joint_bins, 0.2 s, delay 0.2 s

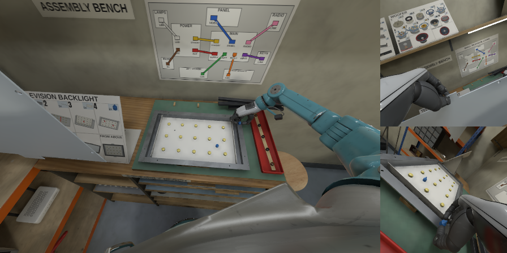R joints 35 54 -34 61 103 -68 -83, 463 -413 47, 2 5 -100, 42 91 6, 10, tips 17 29 106, 18 64 108, 7 43 74. L joints 86 56 -17 90 96 -107 22, 432 337 561, -1 -42 -91, -93 34 -15, 0, tips 14 -42 124, 20 -53 125, 3 -54 125. Torso joints 383. Base. Head -20 52. Camera 115 -25 612, 58 -21 -79, -34 -94 0

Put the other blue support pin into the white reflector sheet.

128 128 128 128 128 128 128 9 128 127 128 128 126 128 128 128 128 128 128 128 128 128 128 128 0 128 128 128 128 128 128 128 128 128 128 128 128 128 128 128
